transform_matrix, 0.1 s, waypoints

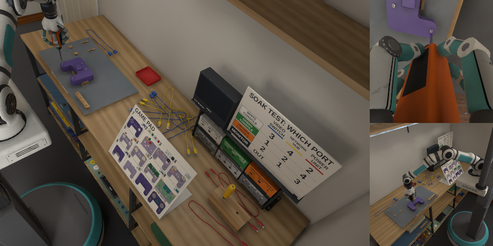R 477 544 1021, 0 0 -100, -71 70 0, 41, tips 0 -29 146, 26 -10 146, 18 23 146, -16 22 146, -25 -10 146. Base. Camera 59 -719 1983, 51 37 -78, 74 -65 17
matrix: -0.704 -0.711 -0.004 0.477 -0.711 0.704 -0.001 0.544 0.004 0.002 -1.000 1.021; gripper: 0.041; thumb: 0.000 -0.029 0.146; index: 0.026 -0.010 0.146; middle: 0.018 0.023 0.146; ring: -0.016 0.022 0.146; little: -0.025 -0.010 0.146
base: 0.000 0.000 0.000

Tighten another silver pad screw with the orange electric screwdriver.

matrix: -0.714 -0.700 -0.002 0.477 -0.700 0.714 -0.002 0.544 0.003 0.000 -1.000 1.020; gripper: 0.027; thumb: -0.001 0.003 0.128; index: -0.013 -0.005 0.120; middle: 0.014 -0.002 0.134; ring: -0.007 -0.008 0.129; little: 0.015 -0.002 0.118
base: 0.000 0.001 0.000
